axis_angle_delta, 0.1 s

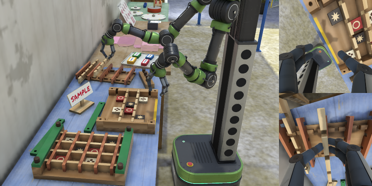R 726 -219 128, 2 7 -100, -96 27 0, 6, tips 0 -12 144, 12 11 146, -12 12 147. L 439 390 171, 3 2 -100, 76 -64 1, 59, tips 0 39 146, 12 -38 147, -12 -38 147. Base. Camera 594 1813 914, -4 -88 -47, -100 4 1

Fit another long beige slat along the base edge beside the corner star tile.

right position: -3.6 6.5 0.4; rotation: -0.09 0.48 0.87 1.1; gripper: 0.0; thumb: 0.0 2.7 -1.6; index: 0.0 -2.3 -1.1; middle: 0.0 -2.7 -1.4
left position: 0.0 0.0 0.0; gripper: 6.0; thumb: 0.0 0.0 0.0; index: 0.0 -0.1 0.0; middle: 0.0 -0.1 0.0
base: 0.0 0.0 0.0
